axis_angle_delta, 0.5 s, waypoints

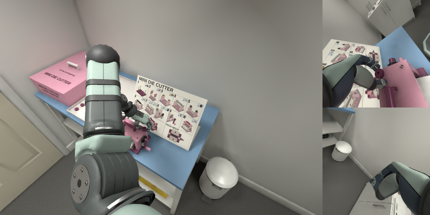R 392 -411 244, -1 0 -100, 94 35 -1, 0, tips 18 37 68, 15 38 104, 5 37 62, -9 34 56. L 294 495 121, 0 0 -100, -75 66 0, 33, tips 13 -16 104, 20 -62 105, 5 -63 105, -9 -34 55. Base. Head 54 46. Camera 99 66 756, 41 57 -72, 81 -58 0

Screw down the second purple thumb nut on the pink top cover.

right position: 0.0 0.1 0.0; thumb: 0.1 0.0 0.0; index: -0.1 0.1 0.0; middle: 0.0 0.0 0.0; ring: 0.0 0.0 0.0
left position: 0.1 0.1 0.0; rotation: 0.15 -0.09 0.98 2.5; gripper: 3.2; thumb: 0.0 -0.2 0.0; index: 0.0 0.0 0.0; middle: 0.0 0.0 0.0; ring: 0.0 0.0 0.0
base: 0.0 0.0 0.0
head: -0.1 0.0
